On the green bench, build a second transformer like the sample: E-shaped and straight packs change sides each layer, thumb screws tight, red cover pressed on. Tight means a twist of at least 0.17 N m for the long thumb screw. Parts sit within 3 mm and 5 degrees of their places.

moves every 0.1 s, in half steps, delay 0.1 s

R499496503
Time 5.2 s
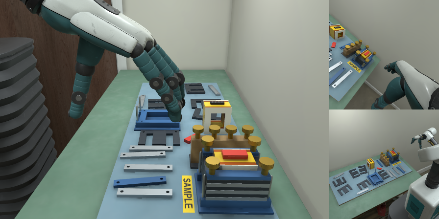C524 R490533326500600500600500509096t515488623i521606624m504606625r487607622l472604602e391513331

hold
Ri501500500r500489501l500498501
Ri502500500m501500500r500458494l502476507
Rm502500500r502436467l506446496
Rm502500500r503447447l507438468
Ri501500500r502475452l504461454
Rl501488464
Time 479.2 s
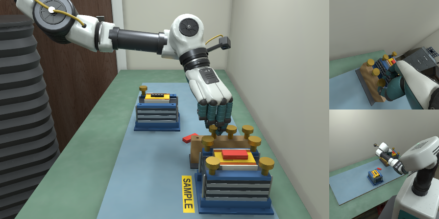C524 R530573386500600501547500412010t515528624i516564625m506544572r490540564l479539557e437516420

Rm500500497r500500497
Rt500507498i500494498m500500497r500500497
Rm500500497r500500497l500501498
R496484501t501508498i501493498m500500497
R496460501i501492498m500500497r500501498l500501498
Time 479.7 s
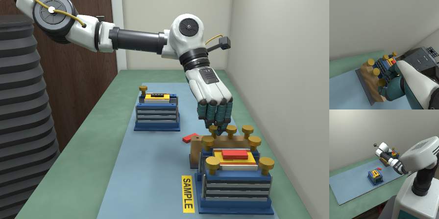C524 R530573386500600501547501412010t515529624i515564625m507544568r491540559l479540554e437516420

R496430499m500500497l500501498
R496404499r499501498
R491400516500494500500t501509498i502491498m500501498
R483414542500482500500t501510497i502489497r499501499l500501499
R472444574498472501500t501512497i502488497m500501499
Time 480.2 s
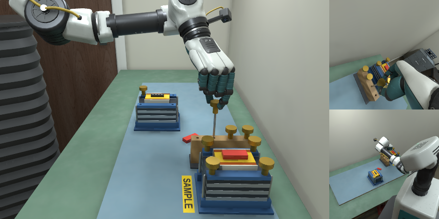C524 R529555387501600500550500413010t515529624i515564625m507544564r490541557l479541552e436515414

R463472597500464500500t501513496i502487496r500502499
R456490614501460502500
R455498616501460502500t501513496i502486496
R458498618500460500500
R459498615500460500500
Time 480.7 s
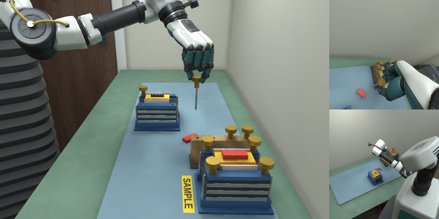C524 R520550412500600499574499432009t515530624i516564625m507545563r490543556l478542551e426524412

R459498615501460502500
R458498613501460502500
R460498608502464499500
R465496596502468499500
R472502576500474500500
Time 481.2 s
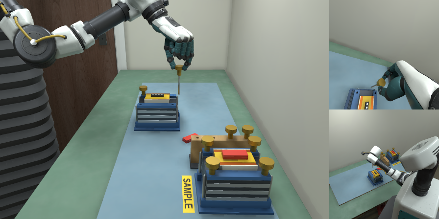C524 R511550439501600500591499460009t515530624i516564625m507545563r490543556l478542551e419533423

R481510554500480500500
R488514530500488500500
R494508513
hold
hold
